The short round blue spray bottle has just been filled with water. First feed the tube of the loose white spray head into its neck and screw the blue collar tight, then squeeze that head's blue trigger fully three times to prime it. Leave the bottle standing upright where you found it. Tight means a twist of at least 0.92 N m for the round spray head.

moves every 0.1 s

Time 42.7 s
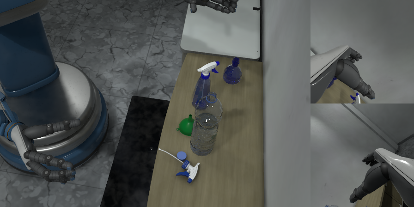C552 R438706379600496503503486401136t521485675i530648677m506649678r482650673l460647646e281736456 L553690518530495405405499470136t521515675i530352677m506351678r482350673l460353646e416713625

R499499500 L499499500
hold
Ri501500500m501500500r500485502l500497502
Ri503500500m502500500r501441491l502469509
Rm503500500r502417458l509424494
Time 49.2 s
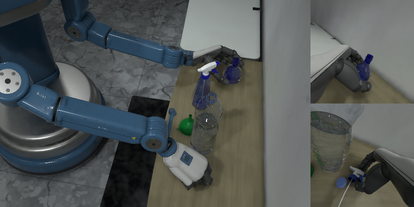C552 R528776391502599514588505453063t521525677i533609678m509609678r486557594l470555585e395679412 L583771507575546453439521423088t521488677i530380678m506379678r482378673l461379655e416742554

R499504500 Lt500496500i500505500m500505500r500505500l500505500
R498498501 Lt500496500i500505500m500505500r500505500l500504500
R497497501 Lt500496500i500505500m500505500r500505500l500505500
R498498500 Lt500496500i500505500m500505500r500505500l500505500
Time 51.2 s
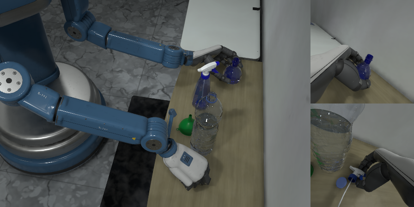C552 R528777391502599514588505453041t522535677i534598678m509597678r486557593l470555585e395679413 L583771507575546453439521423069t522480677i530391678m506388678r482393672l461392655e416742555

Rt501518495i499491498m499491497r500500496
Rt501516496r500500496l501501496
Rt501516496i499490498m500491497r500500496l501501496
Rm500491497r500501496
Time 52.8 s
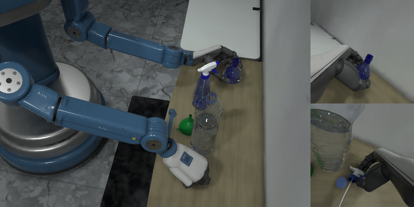C552 R528777391502599514588505453036t522538676i534596678m509595677r486561580l468560572e395679413 L583771507575546453439521423069t522480677i530391678m506388678r482393672l461392655e416742554

R498487500 L496489502e504499515
R499479497500500498500 L492483507500501500500e504497530
R501473494500499495500 L487480512501503500500e504493547
R502466484499498490500 L479479518501505501500e500489561
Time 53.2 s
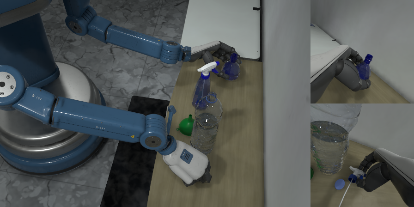C552 R528770389505599513588502453036t522538676i534596678m509595677r486561580l468560572e392678407 L580765510575546452439521424068t522480677i530391678m505388678r482393672l461392655e416741566

R503461476498498484500 L473479523501507501500e493485564
R501458467498497478500 L465481526502510502500e484480566
R499456463498495473500 L459483527502511502500e479473567
R493453462498494470500 L453484522502512502500
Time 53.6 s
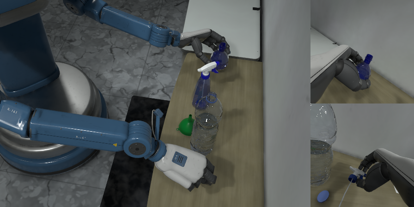C552 R531753377532594510587475459036t522538676i534596678m509595677r486561580l468560572e377679394 L566758520568550446430521432068t522480677i530391678m505388678r482393672l461392655e410733593

R487450465498493469500 L451484516502512501500e475467558
R479450469498492469500 L449484507502511501500e483463559
R473449474498491470500 L448484499501511501500e494457561
R465450481499491471500 L448485491500511501500e492462548
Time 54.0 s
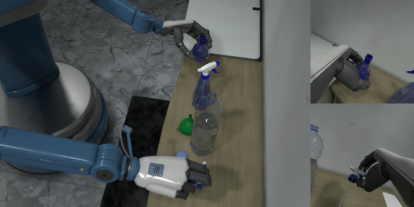C552 R526730364567573510573438471036t521538676i534596678m509595677r486561580l468560572e358676381 L545752523558552438420522444068t522480677i530391678m505388678r482393672l461392655e402717618

R459452488499490473500 L448486487500510501500e485471531
R454456493499488475500 L449486481500510501500e491474526
R453455496499487476500 L451486477500509500500t499481498i499509499m501506499e494477522
R451459501499487478500 L453488473499509500500e491485512
